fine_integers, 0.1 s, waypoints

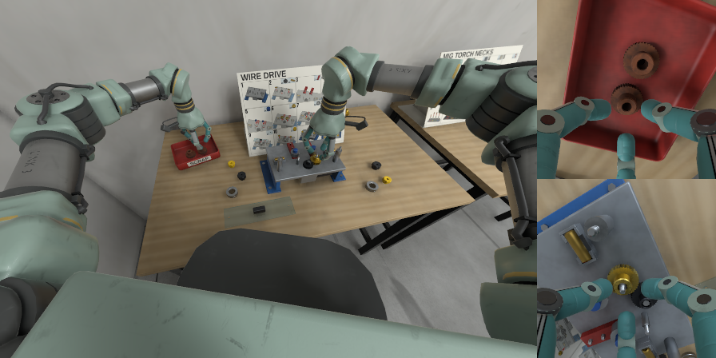R 543 -94 129, 0 0 -100, -80 60 0, 32, tips 0 -24 146, 21 12 146, -20 12 146. L 607 359 54, 0 0 -100, 13 99 0, 33, tips 0 24 146, 21 -13 146, -21 -13 146. Base. Camera 101 12 540, 59 8 -80, 14 -99 0
54344,-9389,12850,13999,-28086,22,3173,0,-2372,14599,2087,1237,14600,-2041,1190,14640,60690,35936,5407,2056,31315,56,3328,0,2418,14612,2134,-1273,14589,-2140,-1271,14632,0,0,0

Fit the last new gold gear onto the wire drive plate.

49348,-14014,15925,10350,-29626,42,3184,0,-2420,14648,2138,1183,14696,-2149,1193,14646,60395,31036,9499,1957,31374,-23,3413,0,2430,14611,2144,-1271,14583,-2102,-1206,14686,4,5,4
